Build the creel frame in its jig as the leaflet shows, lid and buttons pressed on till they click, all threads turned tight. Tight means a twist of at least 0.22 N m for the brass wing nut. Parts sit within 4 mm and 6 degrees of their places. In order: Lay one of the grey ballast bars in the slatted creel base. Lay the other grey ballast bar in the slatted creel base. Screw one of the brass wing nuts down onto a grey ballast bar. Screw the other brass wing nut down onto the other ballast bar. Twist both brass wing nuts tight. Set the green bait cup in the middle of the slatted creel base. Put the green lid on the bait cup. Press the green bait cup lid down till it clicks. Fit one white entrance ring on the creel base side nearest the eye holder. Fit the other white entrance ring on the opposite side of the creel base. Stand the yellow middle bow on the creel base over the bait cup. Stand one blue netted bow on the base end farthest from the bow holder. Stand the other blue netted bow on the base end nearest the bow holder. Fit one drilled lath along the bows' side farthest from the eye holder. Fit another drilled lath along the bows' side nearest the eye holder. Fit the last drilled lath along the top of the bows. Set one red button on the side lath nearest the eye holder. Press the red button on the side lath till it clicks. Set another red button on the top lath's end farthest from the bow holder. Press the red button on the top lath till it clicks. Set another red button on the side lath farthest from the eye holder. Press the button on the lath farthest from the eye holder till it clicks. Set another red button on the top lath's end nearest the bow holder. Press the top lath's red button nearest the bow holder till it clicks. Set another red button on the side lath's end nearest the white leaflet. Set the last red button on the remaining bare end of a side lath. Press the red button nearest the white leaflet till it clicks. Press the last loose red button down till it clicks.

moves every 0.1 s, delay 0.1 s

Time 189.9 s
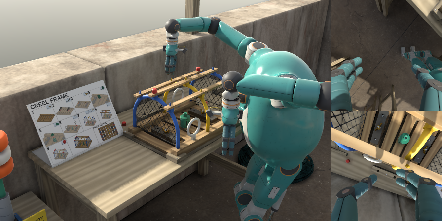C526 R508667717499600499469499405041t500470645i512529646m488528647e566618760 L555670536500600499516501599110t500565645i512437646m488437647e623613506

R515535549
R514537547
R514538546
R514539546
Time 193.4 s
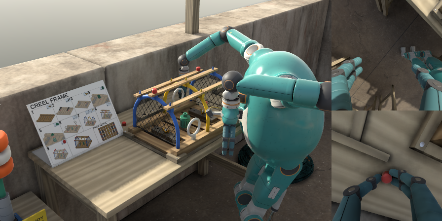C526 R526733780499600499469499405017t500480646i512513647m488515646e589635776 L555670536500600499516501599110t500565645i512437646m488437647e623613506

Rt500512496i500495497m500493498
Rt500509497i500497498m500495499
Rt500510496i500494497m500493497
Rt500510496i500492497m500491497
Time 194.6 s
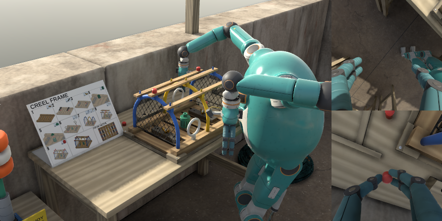C526 R525716772499600500469499405013t500483645i512512646m488514646e594628776 L555670536500600499516501599110t500565645i512437646m488437647e623613506

R494452462t500513495i500490496m500488496
R494453461t500515494i500489495m500487495
R494453460e489490495
R494454460
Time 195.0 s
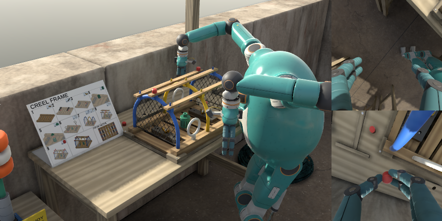C526 R522694756499600500469499405012t500483645i512512646m488514646e594623775 L555670536500600499516501599110t500565645i512437646m488437647e623613506

R493455459t500512496i500492497m500489496
R494459457500500499500t500510496i500493497m500491496
R493462453i500494498
R492468448m500491497
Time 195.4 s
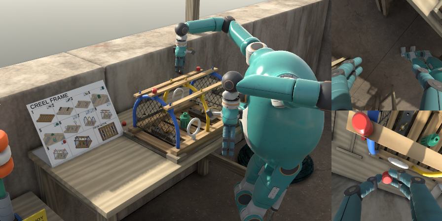C526 R520674737499600500469500405013t500483645i512511646m488514646e586620772 L555671536500600499516501599110t500565645i512437646m488437647e622612505

R491478444t500510496e464493480
R491486441i500493497e462494476
R491491440e461495472
R491490440
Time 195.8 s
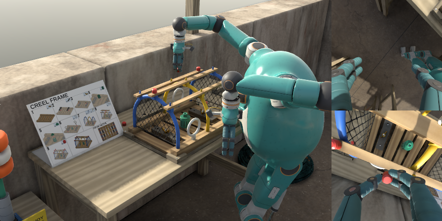C526 R516664713500600500469500405013t500483645i512512646m488514646e570618763 L555671536501600499516501599110t500565645i512437646m488437647e622613506

R491493439
R491491439
R491492439e468492456
R491492439500500501500e472491452
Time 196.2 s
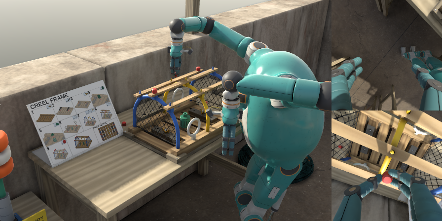C526 R512660686500600500469500405013t500483645i512512646m488514646e554615747 L555670536500600499516501599110t500565645i512437646m488437647e623613506

R491492440e475492450
R492491439e479493447
R491493439m500490496e482495445
R491490439e488493443
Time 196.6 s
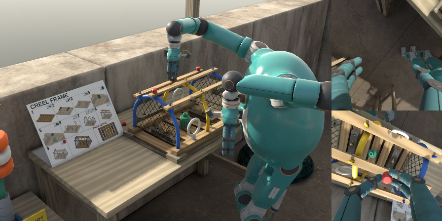C526 R509656659500600500469500405013t500483645i512512646m488514646e542612724 L555671536500600499516501599110t500565645i512437646m488437647e622613506

R491496440e491497441
R492499442t500512496i500491497m500489496e496499442
R494510456t500514495i500490496m500488495
R496517473t500515494m500487495
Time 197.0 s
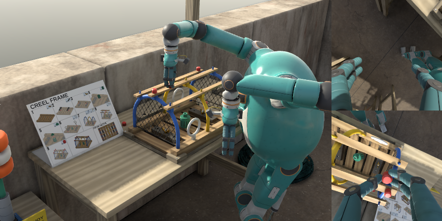C526 R505654633500600500469500405013t500483645i512512646m488514646e538610698 L555670536500600499516501599110t500565645i512437646m488437647e623613506

R498514488t500512495i500492497m500489495
Rt500509496i500493497m500491496
hold
Ri500494498
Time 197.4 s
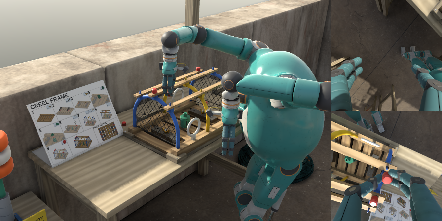C526 R504659625500600500469500405013t500483645i512512646m488514646e537613691 L555670536500600499516501599110t500565645i512437646m488437647e623613506

R500502500m500491497
R500512500498500500500
R501522500497500499500
R501522501
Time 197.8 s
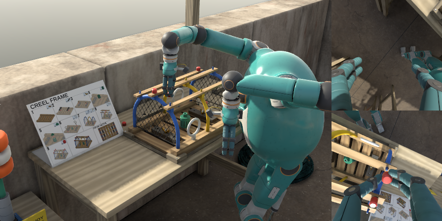C526 R504661625500600498469498405013t500483645i512512646m488514646e537614692 L555670536500600499516501599110t500565645i512437646m488437647e623613506

R501517500
R501514500
R500512500
R500507500
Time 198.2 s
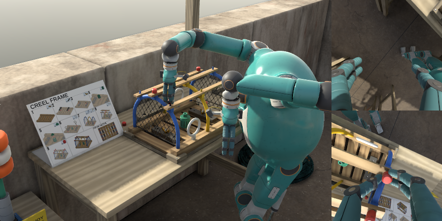C526 R504669625501600497469497405013t500483645i512512646m488514646e535619694 L555670536500600499516501599110t500565645i512437646m488437647e623613506

hold
R500501500t500510496i500493497m500490496
Rt500510497
Rt500508497i500494498m500492497
Rt500503499i500498499m500498499
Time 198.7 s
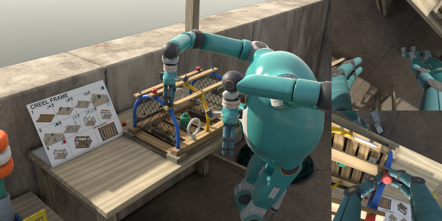C526 R504671625500600497469497405013t500483645i512511646m488514646e535620694 L555670536500600499516501599110t500565645i512437646m488437647e623613506

R500502500t500499500i500501500m500501500
Rt500498500i500503500m500502500
R500501500t500497500i500504500m500503500
R500500500t500496500i500505500m500504500
R500497500t500495500i500508501m500507501
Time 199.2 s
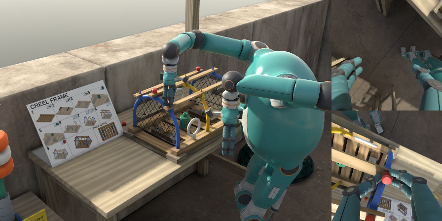C526 R504671625501600497469497405019t500480645i512515646m488517646e535620694 L555671536500600499516501599110t500565645i512437646m488437647e623613506

R500490500t500498500m500505501
R500485500t500499500
R498483496e504488492
R496486491501500500500
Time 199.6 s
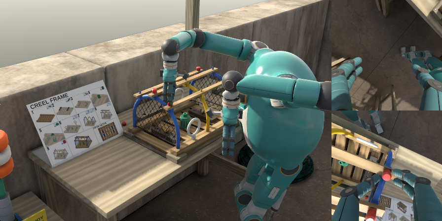C526 R504666625501600497469497405028t500476645i512521647m488522647e536618694 L555670536500600499516501599110t500565645i512437646m488437647e623613506

R496492487502500500500i500501500
R496500486502500500500
R497506491501500501500
R499510497
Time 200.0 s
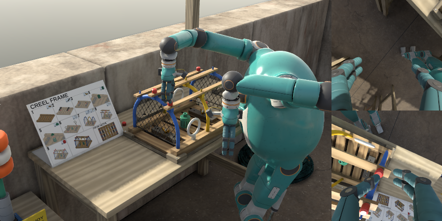C526 R502664620501600499469499405029t500476645i512522647m488522647e537616686 L555671536500600499516501599110t500565645i512437646m488437647e623613506

R500513500
R500512500
R500515500
R500518499t500497502
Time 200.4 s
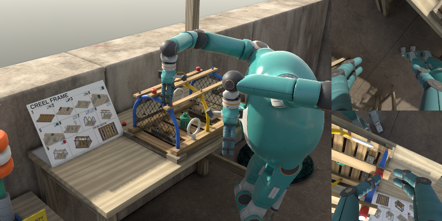C526 R502667620499600500469499405026t500479644i512522647m488522647e537617685 L555670536500600499516501599110t500565645i512437646m488437647e623612506

R500517499
R500516499t500494504
R499506498t500493505
R499497498t500491506
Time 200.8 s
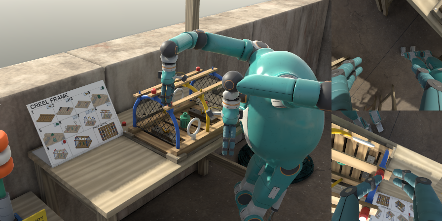C526 R502667620500600501469501405024t500481642i512522647m488522647e537618685 L555671536501600499516501599110t500565645i512437646m488437647e622613505

R500496499t500491505
R500497501
hold
Rt500501499
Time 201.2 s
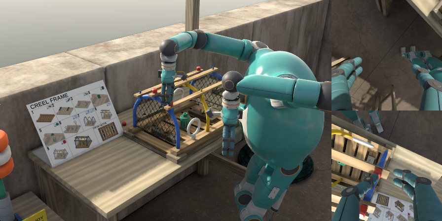C526 R502666620500600500469500405033t500472648i512522647m488522647e537617685 L555670536500600499516501599110t500565645i512437646m488437647e623613506

Rt500504498
Rt500504498
R500497501t500498498i500504500m500505500
R502484505t500495499i500506500m500507500
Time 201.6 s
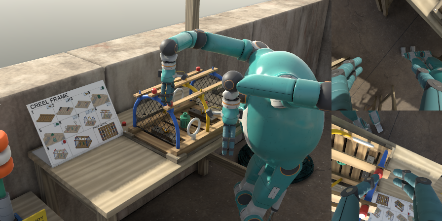C526 R502665620500600499469499405030t500475646i512523647m488522647e537617686 L555670536500600499516501599110t500565645i512437646m488437647e623613506

R506476515i500506500
R514484534500499500500e501487539
R520498550500498499500e501493559
R522504557500497499500e504499564
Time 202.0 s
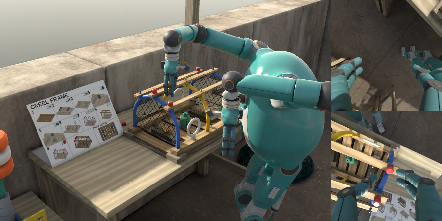C526 R507658630499600499470499405041t500470646i512529647m488528647e537613694 L555670536500600499516501599110t500565645i512437646m488437647e623612506

R523506558500497499500e508503563
R523504557500497499500e513502560
R523501556500497499500
R522490554501497499500
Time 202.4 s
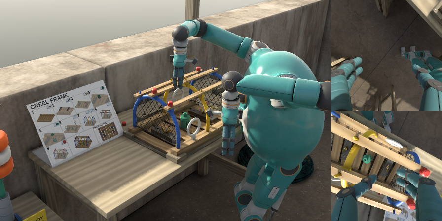C526 R517660655499600499474499403042t500470646i512529647m488529647e541613722 L555671536500600499516501599110t500565645i512437646m488437647e623613506

R522482553501497499500
R522485553500497499500
R522493555500496499500e536500546
R522500556501496499500e541501545
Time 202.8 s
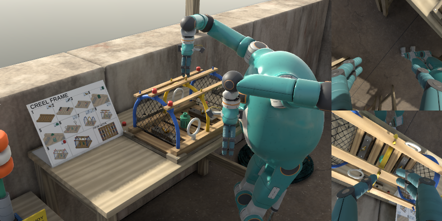C526 R526654679499600499479498402042t500470646i512529647m488529647e553612744 L555670536500600499516501599110t500565645i512437646m488437647e623613506

R522506554500496499500
R522512553500497499500
R522514553500497499500
R522510554501496499500
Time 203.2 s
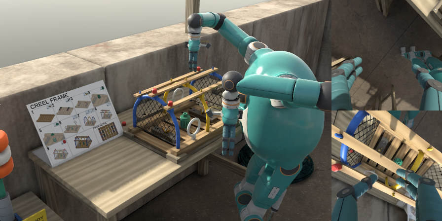C526 R536658703500600499484499401042t500470646i512529647m488529647e573614763 L555670536500600499516501599110t500565645i512437646m488437647e623613506

R522507556501496500500
R523510555500497500500
R523511554500497500500
R522504555
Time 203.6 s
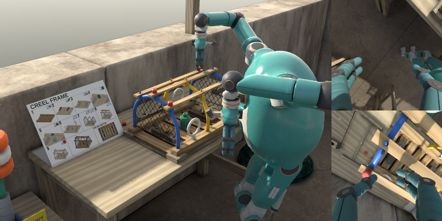C526 R546662727500600499489499401042t500470646i512529647m488529647e599615774 L555670536500600499516501599110t500565645i512437646m488437647e623613506

R521500554500498500500
R522505554500497499500e548500496
R520517549501497499500e540502495
R515535536e528500495
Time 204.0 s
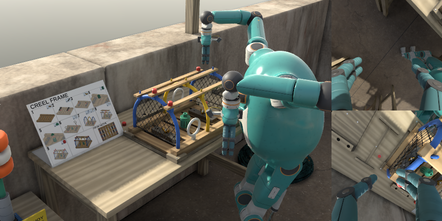C526 R556664751500600498493498400042t500470646i512529647m488529647e624614774 L555671536500600499516501599110t500565645i512437646m488437647e623613506

R510550524501499500500e516499496
R505557511e503499499
R502560503e492500502
R500560500e485502504
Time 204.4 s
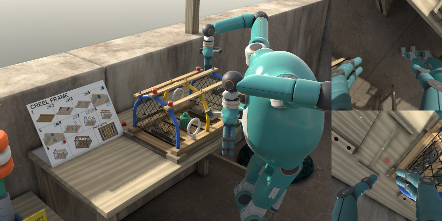C526 R559686760501600499494499400042t500470646i512529647m488529647e632614773 L555670536500600499516501599110t500565645i512437646m488437647e623613506

R500561500
R500561500
R500556500
R501546500
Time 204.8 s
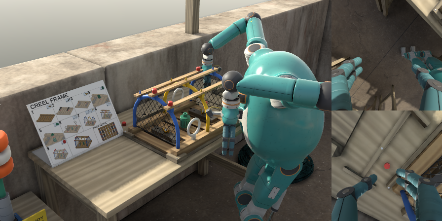C526 R559713760501600499494499400042t500470646i512529647m488529647e622616775 L555670536500600499516501599110t500565645i512437646m488437647e623613506

R501533500
R501516499
R500504500
hold
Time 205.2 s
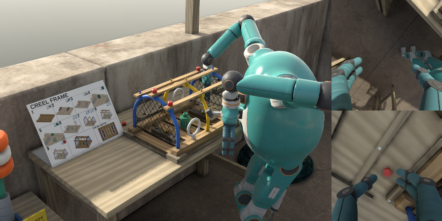C526 R559725760500600499494499400042t500470646i512529647m488529647e614619777 L555670536500600499516501599110t500565645i512437646m488437647e623613506

hold
R499510500t500505500i500495500m500495500
R498520500
R498520500t500505500i500494500m500495500
R499514500t500505500i500494500m500495500
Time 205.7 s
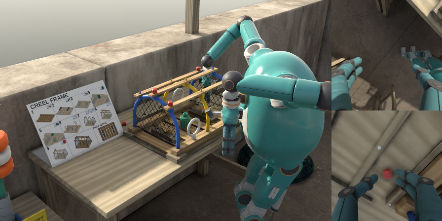C526 R559730760500600499494499400035t500473646i512526647m488526647e611621777 L555670536500600499516501599110t500565645i512437646m488437647e623613506

R500507500t500505500i500494500m500495500
Rt500505500i500494500m500495500
Rt500505500i500494500m500495500
Rt500505500i500494500m500495500
